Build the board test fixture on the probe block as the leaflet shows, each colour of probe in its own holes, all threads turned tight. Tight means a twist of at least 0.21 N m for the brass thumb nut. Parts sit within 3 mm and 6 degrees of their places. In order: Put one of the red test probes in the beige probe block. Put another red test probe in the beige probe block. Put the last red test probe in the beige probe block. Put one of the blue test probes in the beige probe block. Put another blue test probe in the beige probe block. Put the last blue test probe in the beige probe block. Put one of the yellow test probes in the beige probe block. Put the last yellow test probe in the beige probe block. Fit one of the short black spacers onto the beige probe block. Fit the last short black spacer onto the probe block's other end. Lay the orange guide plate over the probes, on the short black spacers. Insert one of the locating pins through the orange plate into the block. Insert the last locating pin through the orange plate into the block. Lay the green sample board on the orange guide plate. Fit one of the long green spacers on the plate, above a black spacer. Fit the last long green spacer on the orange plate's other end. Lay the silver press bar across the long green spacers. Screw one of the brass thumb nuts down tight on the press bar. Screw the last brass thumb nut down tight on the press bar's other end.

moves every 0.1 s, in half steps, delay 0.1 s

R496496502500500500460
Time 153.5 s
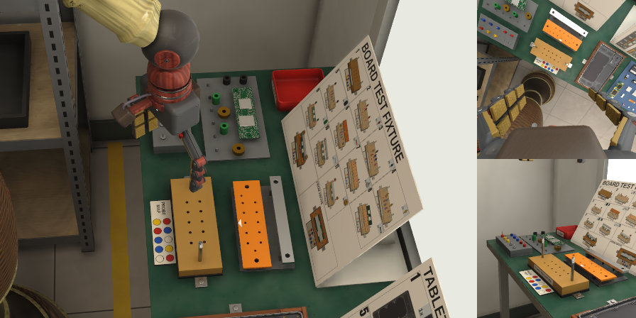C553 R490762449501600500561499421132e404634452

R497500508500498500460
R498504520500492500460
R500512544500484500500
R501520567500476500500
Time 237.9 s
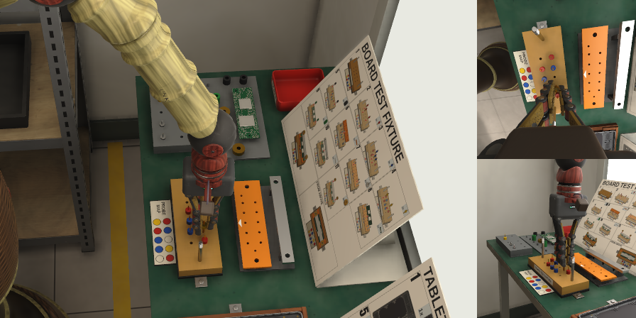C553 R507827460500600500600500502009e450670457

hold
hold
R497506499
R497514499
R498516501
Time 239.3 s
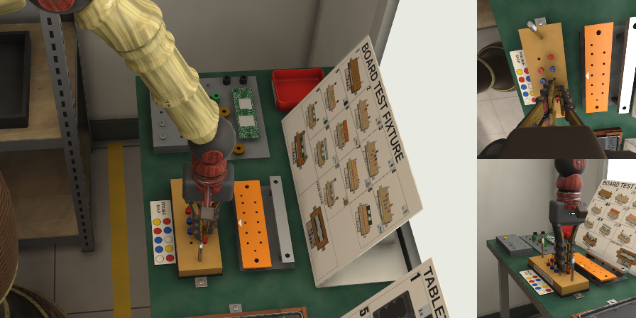C553 R507831460500600500600500502009e452673457

hold
hold
hold
R497482499
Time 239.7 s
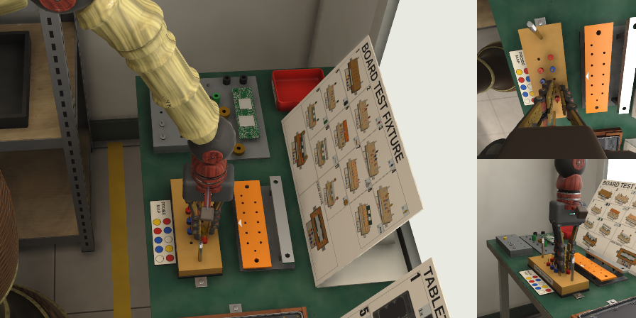C553 R507831460500600500600500502014e452673457

R497468499
R498446501
R495430504
R491428524
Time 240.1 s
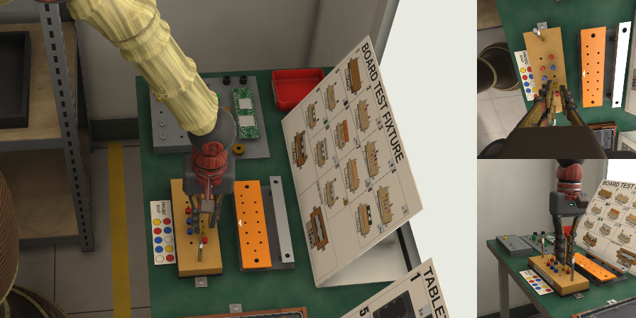C553 R507821461500600500600500502014e447666457

R482438549500498500508
R477456573500496500500
R473470588
R468484597501498502500
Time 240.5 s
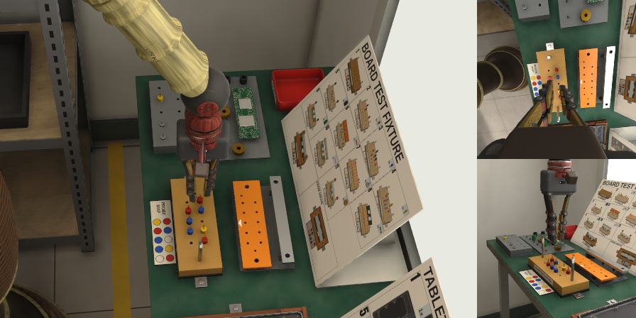C553 R502811475501600500600499504014e439659464

R468492597501496502500
R468498597
R468502597502498499500
R468506597502496499500
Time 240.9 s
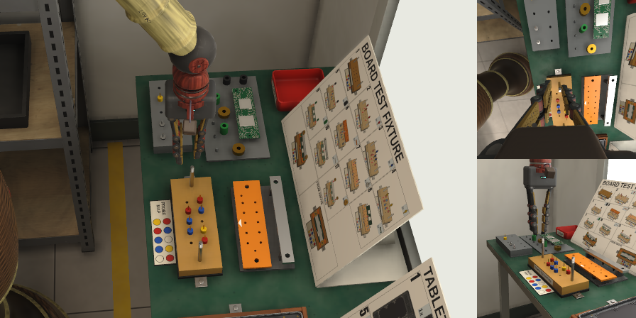C553 R496811497500600499600500506022e436658476

R468508597
R469510599503496501500
R471514598
R472516595502498499500
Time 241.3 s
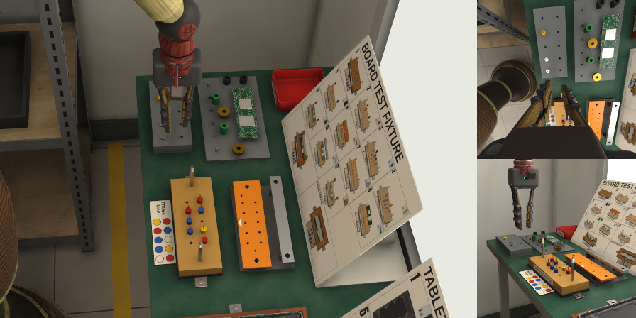C553 R489814519500600499600500509022e434661487

R471520593502496499500
R470522592
R472524586503498501500
R478526571503498501500
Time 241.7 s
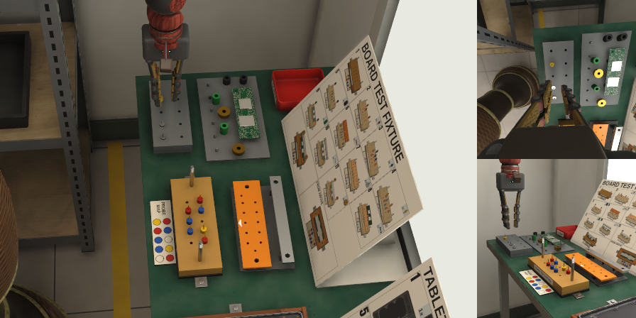C553 R482819539500600499599500511022e432666500

R484528553
R491524528502498499500
R497518508
R499508498
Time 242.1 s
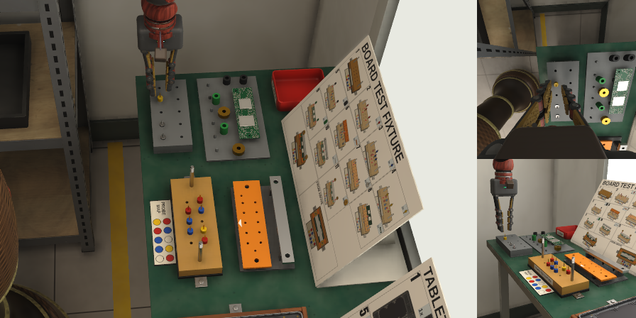C553 R480824547500600499599500512022e432671506

hold
hold
hold
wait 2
R500498496
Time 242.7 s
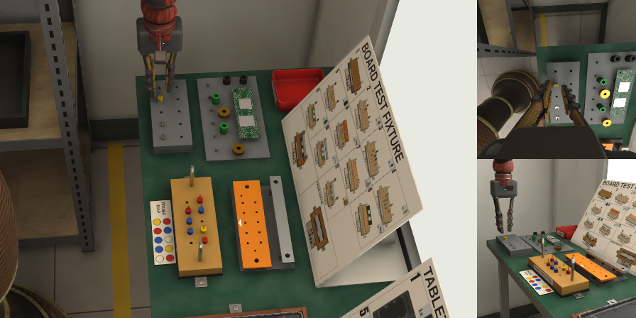C553 R480825547500600500599500512022e433671506

hold
hold
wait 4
R500504496
R500512496
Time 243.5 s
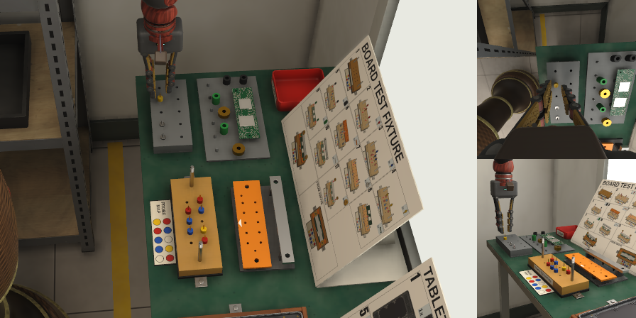C553 R480825547500600500599500512022e433672506

R498520496
R499522498
R499518498
R501510497
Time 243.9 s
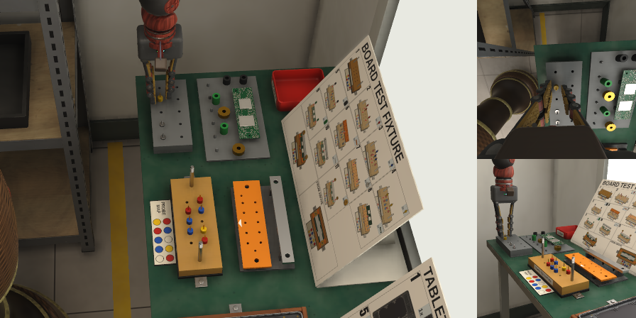C553 R480831546500600500599500512022e435675507

R501502497
hold
R499496498500500500478
hold
hold
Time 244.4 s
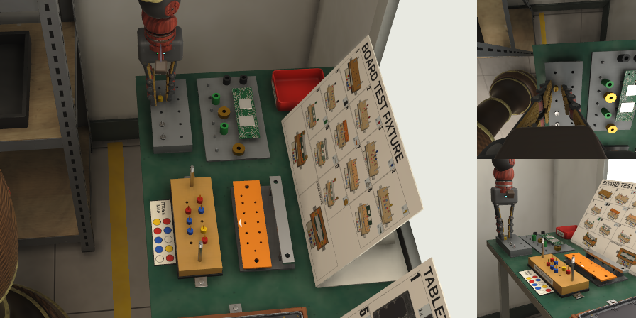C553 R480831547500600500599500512022e435676507

hold
hold
hold
hold
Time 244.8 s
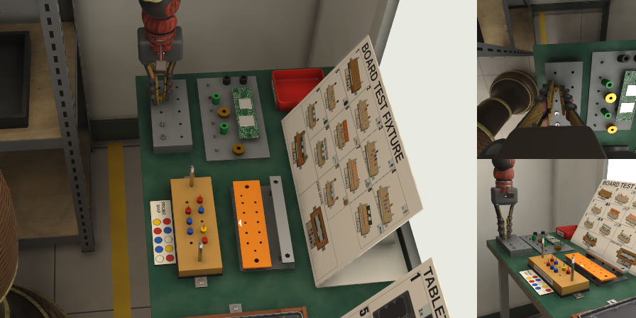C553 R480831547500600500599500512010e435676507

hold
hold
hold
R499484498
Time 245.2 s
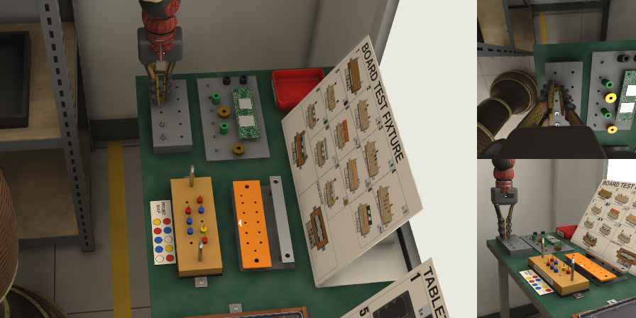C553 R480831547500600500599500512009e435676507

R499468498
R499446498
R499430494
R505418481
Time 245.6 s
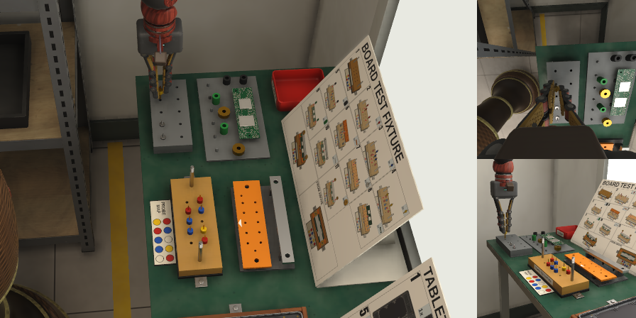C553 R480821546501600500599499512009e431669504

R509418461
R515426439
R521440419
R524454404
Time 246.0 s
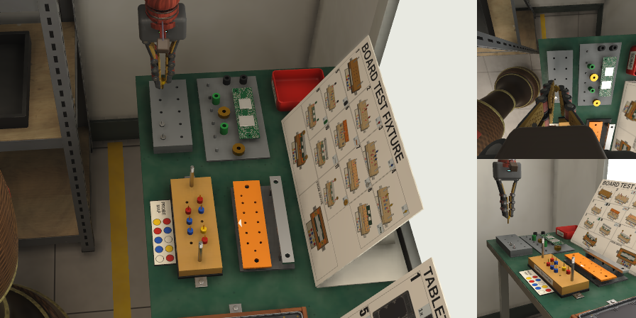C553 R483806534501600500599499512009e427658493

R524462400
R523470398
R525478397498500501500
R524486396
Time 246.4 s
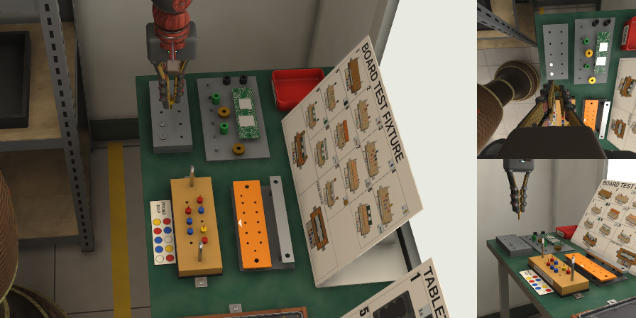C553 R489799512500600501599500512009e426652480

R526492395
R523502394
R524512396
R521526403
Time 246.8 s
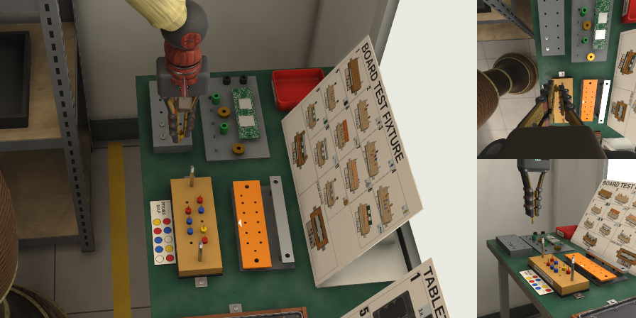C553 R495800490500600501599500512009e429651469

R520544417499498498500
R512566447
R502578475
R499576492497500499500
